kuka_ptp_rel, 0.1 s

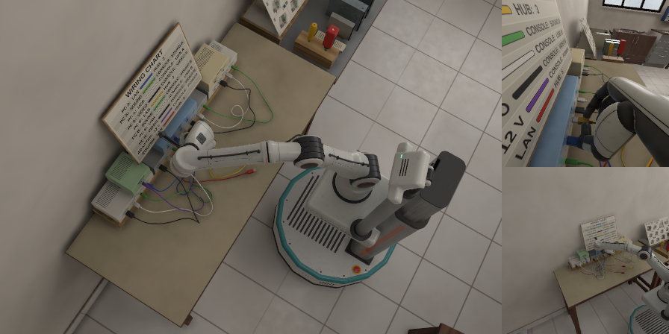R joints -37 40 57 -83 118 109, 708 243 120, 46 -9 -88, -21 -98 -1, 0, tips 21 51 154, 26 80 158, 10 64 89, -14 61 79, -31 60 72. Torso joints 375. Base. Camera 186 834 1973, 13 -31 -94, -85 -52 6

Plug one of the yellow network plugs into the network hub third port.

PTP_REL {A1 -0.09, A2 0.10, A3 -0.20, A4 -0.11, A5 0.20, A6 -0.12}
